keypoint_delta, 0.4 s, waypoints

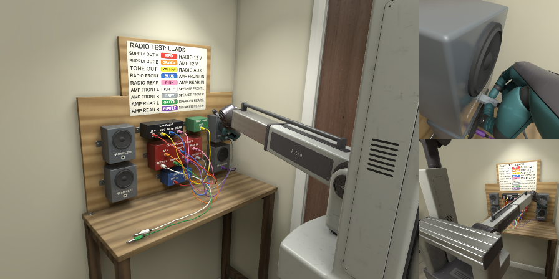R 90 348 1408, -34 88 33, 70 0 71, 0, tips 16 36 104, 19 57 101, 7 32 70, -8 29 64, -17 31 56. Base. Camera 1419, 1 24 97, 100 -2 0

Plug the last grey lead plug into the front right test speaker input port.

R495500506501499499501499499t506528477i506477481m500500500r500500499l501500501 B500500500
